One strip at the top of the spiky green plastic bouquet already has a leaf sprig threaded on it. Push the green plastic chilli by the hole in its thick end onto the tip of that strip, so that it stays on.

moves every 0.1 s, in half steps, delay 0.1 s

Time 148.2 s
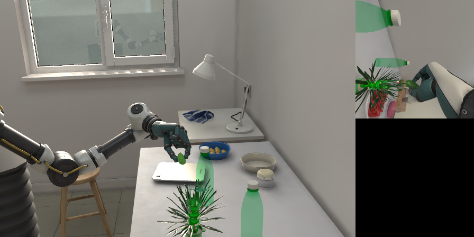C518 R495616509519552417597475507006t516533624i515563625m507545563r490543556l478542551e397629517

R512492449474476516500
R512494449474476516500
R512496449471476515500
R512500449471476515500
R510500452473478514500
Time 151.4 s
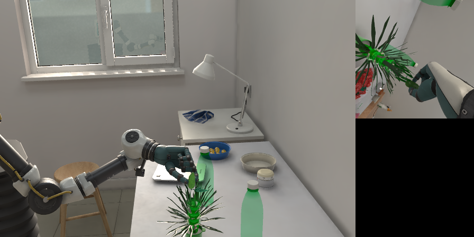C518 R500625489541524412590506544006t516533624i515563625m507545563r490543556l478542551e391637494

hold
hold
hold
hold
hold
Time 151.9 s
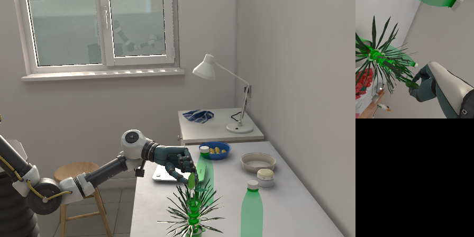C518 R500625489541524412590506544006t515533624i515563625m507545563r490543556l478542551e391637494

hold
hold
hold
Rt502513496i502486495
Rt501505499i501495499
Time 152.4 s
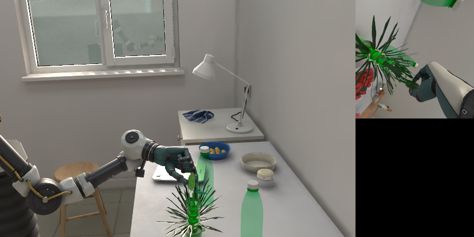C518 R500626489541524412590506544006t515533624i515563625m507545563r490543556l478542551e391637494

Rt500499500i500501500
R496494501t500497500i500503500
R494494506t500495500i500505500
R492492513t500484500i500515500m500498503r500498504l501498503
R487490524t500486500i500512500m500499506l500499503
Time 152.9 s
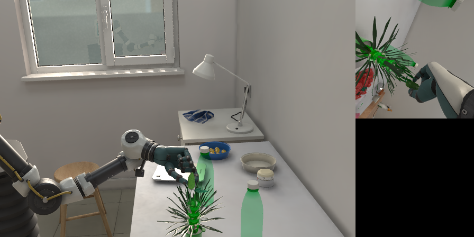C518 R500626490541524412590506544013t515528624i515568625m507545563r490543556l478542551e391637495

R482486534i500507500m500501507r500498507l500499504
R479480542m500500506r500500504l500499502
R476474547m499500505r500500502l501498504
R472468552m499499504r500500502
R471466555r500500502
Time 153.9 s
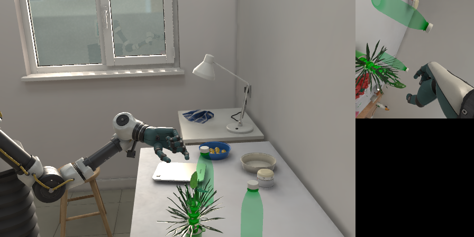C518 R491616508541524412590506544030t515516624i515578625m506544574r490541566l478539559e387637512

hold
hold
hold
hold
hold
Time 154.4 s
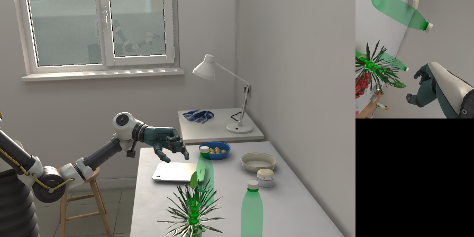C518 R491617508541524412590506544030t515516624i515578625m506544574r490540566l478539559e387637512

hold
hold
hold
hold
hold
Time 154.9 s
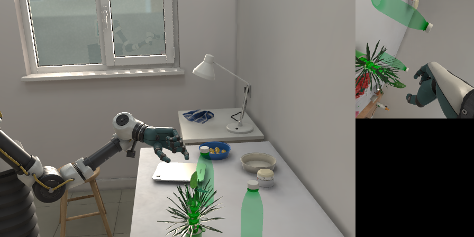C518 R491617508541524412590506544030t515516624i515578625m506544574r490540566l478539559e387637512

done
